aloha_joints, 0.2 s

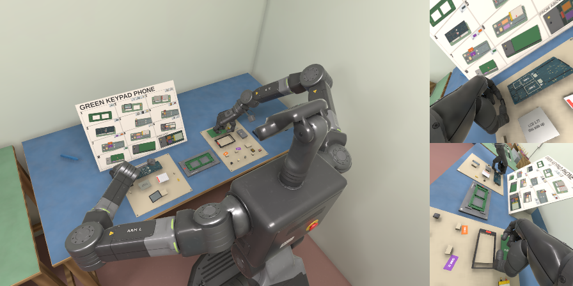R joints -66 147 32 87 -10 26 100, 516 -179 46, 0 0 -100, 35 93 0, 13, tips 17 28 106, 18 67 108, 6 44 74, -10 40 66, -22 39 60. L joints 63 63 -81 103 41 -51 59, 510 317 -3, 0 -2 -100, -100 -6 0, 5, tips 18 -32 107, 18 -60 108, 6 -44 67, -10 -41 60, -22 -40 54. Torso joints 294. Base. Camera -212 437 1015, 53 -41 -74, -54 -84 9
[1.097, 1.096, -1.415, 1.790, 0.724, -0.896, 1.030, 0.05, 0.018, -0.032, 0.107, 0.018, -0.060, 0.108, 0.006, -0.044, 0.067, -0.010, -0.041, 0.060, -0.022, -0.040, 0.054, -1.157, 2.560, 0.556, 1.514, -0.178, 0.457, 1.754, 0.13, 0.017, 0.028, 0.106, 0.018, 0.067, 0.108, 0.006, 0.044, 0.074, -0.010, 0.040, 0.066, -0.022, 0.039, 0.060, 0.294, 0.000, 0.000, 0.000]

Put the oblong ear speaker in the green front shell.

[1.110, 1.104, -1.408, 1.806, 0.739, -0.914, 1.022, 0.00, 0.018, -0.035, 0.106, 0.019, -0.057, 0.107, 0.006, -0.045, 0.066, -0.011, -0.042, 0.059, -0.021, -0.040, 0.055, -1.157, 2.560, 0.556, 1.515, -0.178, 0.457, 1.754, 0.13, 0.017, 0.027, 0.106, 0.018, 0.067, 0.108, 0.006, 0.044, 0.075, -0.010, 0.040, 0.066, -0.021, 0.039, 0.060, 0.294, 0.000, 0.000, 0.000]
